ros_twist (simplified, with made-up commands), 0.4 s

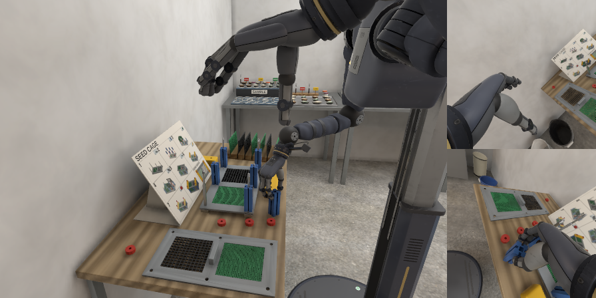R 331 -12 90, -12 12 -99, 72 70 0, 27, tips 15 24 125, 24 66 126, 6 66 126, -10 40 66, -21 39 59. L 359 470 551, 29 -9 -95, -91 27 -30, 96, tips 15 12 123, 21 -106 124, 4 -106 125, -13 -107 122, -28 -104 102. Base. Camera 305 863 647, 22 -89 -40, -97 -22 -3

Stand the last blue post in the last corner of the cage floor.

right_twist: {linear: {x: 0.000, y: 0.000, z: 0.000}, angular: {x: 0.00, y: 0.00, z: 0.00}}
right_gripper: {position: 0.010}
right_thumb: {thumb_x: 0.004, thumb_y: 0.051, thumb_z: -0.018}
right_index: {index_x: -0.004, index_y: -0.026, index_z: -0.010}
right_middle: {middle_x: -0.002, middle_y: -0.017, middle_z: -0.010}
right_ring: {ring_x: 0.000, ring_y: 0.001, ring_z: -0.008}
right_little: {little_x: -0.001, little_y: 0.000, little_z: -0.008}
left_twist: {linear: {x: 0.000, y: 0.000, z: 0.000}, angular: {x: 0.00, y: 0.00, z: 0.00}}
left_gripper: {position: 0.096}
left_thumb: {thumb_x: 0.000, thumb_y: 0.000, thumb_z: 0.000}
left_index: {index_x: 0.000, index_y: 0.000, index_z: 0.000}
left_middle: {middle_x: 0.000, middle_y: 0.000, middle_z: 0.000}
left_ring: {ring_x: 0.000, ring_y: 0.000, ring_z: 0.000}
left_little: {little_x: 0.000, little_y: 0.000, little_z: 0.000}
cmd_vel: {linear: {x: 0.000, y: 0.000}, angular: {z: 0.000}}
